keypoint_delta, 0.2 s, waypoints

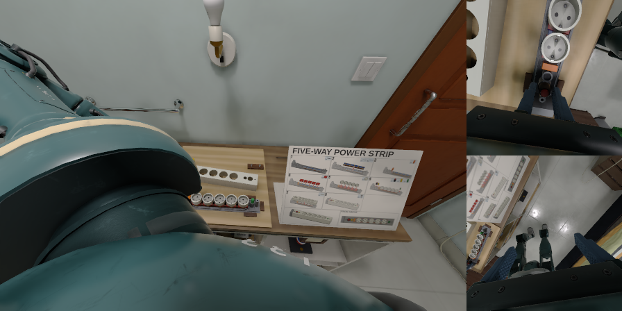R 381 164 4, 0 100 0, 68 0 -73, 110. L -217 536 325, 1 100 0, -7 0 -100, 30. Base. Head 47 45. Camera 602, 0 70 71, 100 0 0

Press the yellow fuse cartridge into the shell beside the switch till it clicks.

R500500500 L499474512500500500500500500 B500500500
